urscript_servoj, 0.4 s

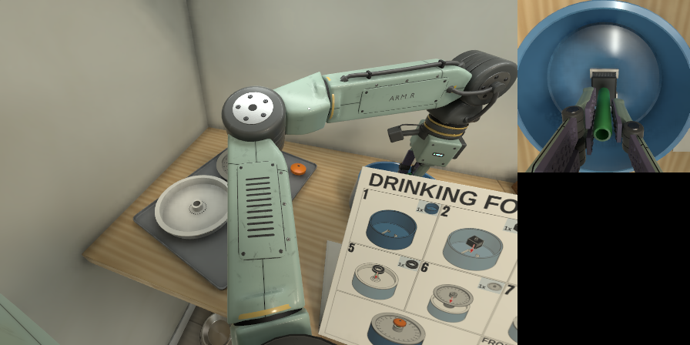R joints -39 112 80 95 -112 -97 22, 716 -109 102, 1 1 -100, -99 -14 -2, 17. Torso joints 591. Base. Camera 231 37 468, 67 33 -67, 45 -89 0
servoj([-0.6759, 1.9544, 1.3990, 1.6645, -1.9543, -1.6958, 0.3888])
rq_move(218)
set_torso([0.591])
set_base([0.000, 0.000, 0.0000])

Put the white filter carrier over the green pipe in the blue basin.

rq_move(191)
